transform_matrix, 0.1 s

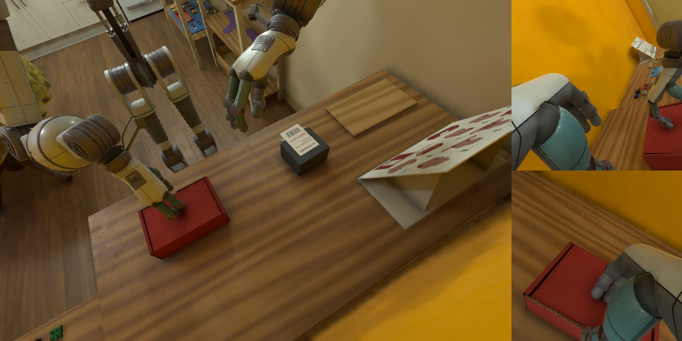R 545 -91 97, -12 16 -98, 99 5 -11, 47, tips 22 26 153, 30 92 154, 6 95 152. L 602 169 316, 21 -37 -91, -44 79 -43, 55, tips 21 -20 153, 30 -96 155, 6 -96 155. Base. Camera 952 35 688, -49 18 -85, 50 86 -11
right matrix: -0.033 0.992 -0.119 0.545 0.986 0.052 0.157 -0.091 0.162 -0.112 -0.980 0.097; gripper: 0.047; thumb: 0.022 0.026 0.153; index: 0.030 0.092 0.154; middle: 0.006 0.095 0.152
left matrix: -0.875 -0.437 0.210 0.602 -0.485 0.793 -0.369 0.169 -0.005 -0.425 -0.905 0.316; gripper: 0.055; thumb: 0.021 -0.020 0.153; index: 0.030 -0.096 0.155; middle: 0.006 -0.096 0.155
base: 0.000 0.000 0.000

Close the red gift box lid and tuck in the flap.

right matrix: -0.038 0.995 -0.096 0.545 0.986 0.053 0.159 -0.091 0.163 -0.088 -0.983 0.097; gripper: 0.051; thumb: 0.022 0.022 0.153; index: 0.030 0.094 0.154; middle: 0.006 0.092 0.155
left matrix: -0.875 -0.437 0.210 0.602 -0.485 0.793 -0.370 0.169 -0.005 -0.425 -0.905 0.316; thumb: 0.021 -0.019 0.154
